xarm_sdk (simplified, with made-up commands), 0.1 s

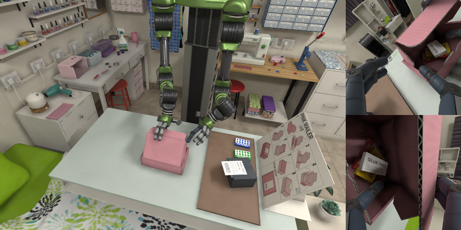R 687 74 431, 88 14 -46, 45 7 89, 78, tips 0 -47 146, 12 49 147, -12 48 146. L 630 230 451, 90 -25 -36, -43 -66 -62, 60, tips 0 39 146, 12 -37 146, -12 -38 146. Base. Camera 1283 421 1156, -70 -33 -63, -43 90 2
right.set_servo_cartesian([687.1, 73.9, 430.5, 117.3, -0.1, 99.3])
right.set_gripper_position(529)
right.move_thumb(0.0, -47.2, 145.6)
right.move_index(11.5, 48.6, 146.6)
right.move_middle(-11.5, 48.1, 146.3)
left.set_servo_cartesian([630.4, 230.4, 451.2, -119.7, -44.1, -83.7])
left.set_gripper_position(401)
left.move_thumb(0.0, 38.8, 145.9)
left.move_index(11.5, -37.3, 146.5)
left.move_middle(-11.5, -38.3, 146.3)
base.move(0.0, 0.0, 0.0)

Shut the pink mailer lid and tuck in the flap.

right.set_servo_cartesian([679.3, 72.8, 422.8, 119.0, 0.0, 99.2])
right.set_gripper_position(508)
right.move_thumb(0.0, -47.4, 145.6)
right.move_index(11.5, 45.4, 147.3)
right.move_middle(-11.5, 44.7, 147.3)
left.set_servo_cartesian([633.1, 228.4, 465.1, -109.7, -30.4, -108.1])
left.set_gripper_position(405)
left.move_thumb(0.0, 39.0, 146.1)
left.move_index(11.5, -37.7, 146.5)
left.move_middle(-11.5, -38.4, 146.6)
base.move(0.0, -0.2, 0.0)
